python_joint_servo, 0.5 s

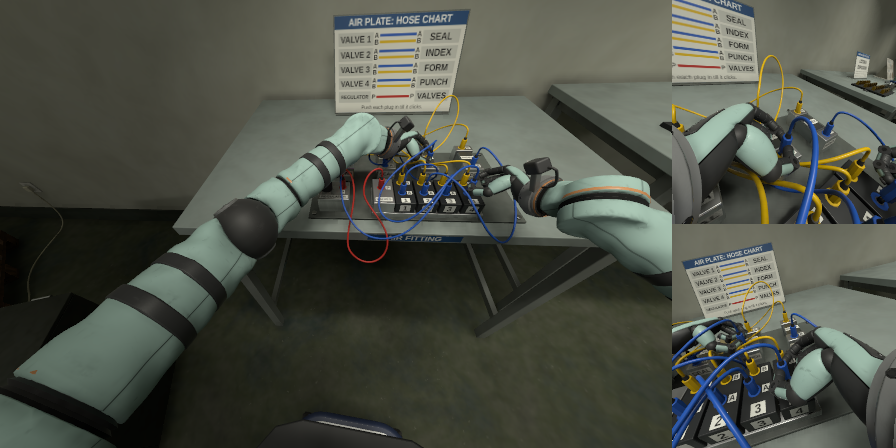R joints 51 66 -26 115 60 -60 123, 627 -197 67, 37 73 -57, 88 -47 -3, 3, tips 14 28 90, 16 48 91, 6 38 52. L joints 93 13 -40 38 99 -48 43, 720 -136 65, -17 -82 -56, -98 20 -1, 3, tips 15 -27 90, 15 -48 92, 6 -38 53. Torso joints 136. Base. Head 9 33. Camera 224 11 379, 64 12 -75, 14 -99 -4
right.servo_j([0.898, 1.158, -0.458, 2.007, 1.042, -1.055, 2.139])
right.gripper.move(0.003)
right.move_thumb(0.014, 0.028, 0.090)
right.move_index(0.016, 0.048, 0.091)
right.move_middle(0.006, 0.038, 0.052)
left.servo_j([1.619, 0.225, -0.694, 0.664, 1.733, -0.831, 0.758])
left.gripper.move(0.003)
left.move_thumb(0.015, -0.027, 0.090)
left.move_index(0.015, -0.048, 0.092)
left.move_middle(0.006, -0.038, 0.053)
torso.move(0.136)
base.move(0.000, 0.000, 0.000)
head.move(0.149, 0.581)

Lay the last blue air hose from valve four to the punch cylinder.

right.servo_j([0.895, 1.154, -0.460, 2.002, 1.037, -1.051, 2.135])
right.gripper.move(0.000)
right.move_thumb(0.016, 0.036, 0.086)
right.move_index(0.017, 0.040, 0.087)
left.servo_j([1.617, 0.215, -0.687, 0.645, 1.740, -0.828, 0.734])
left.gripper.move(0.000)
left.move_thumb(0.016, -0.040, 0.084)
left.move_index(0.018, -0.035, 0.085)
